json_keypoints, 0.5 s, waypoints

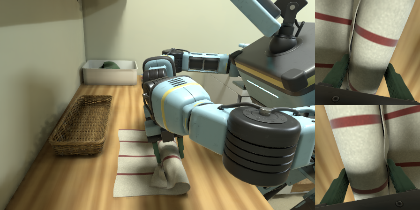R 465 -65 38, -21 -1 -98, 98 -1 -21, 64. L 470 65 40, -21 1 -98, -98 1 21, 60. Base. Camera 596 616 429, -13 -92 -37, -99 12 5
{"right": {"points": [489.6, -63.4, 155.4, 424.0, -64.2, 46.6, 505.8, -64.9, 29.4]}, "left": {"points": [494.7, 64.1, 157.4, 430.6, 65.6, 48.4, 508.5, 64.9, 31.7]}, "base": [0.0, 0.0, 0.000]}

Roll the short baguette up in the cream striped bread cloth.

{"right": {"points": [502.9, -63.1, 149.3, 420.5, -63.9, 53.6, 493.2, -64.9, 23.4]}, "left": {"points": [480.4, 64.2, 184.2, 409.3, 65.6, 72.4, 520.4, 64.5, 57.9]}}
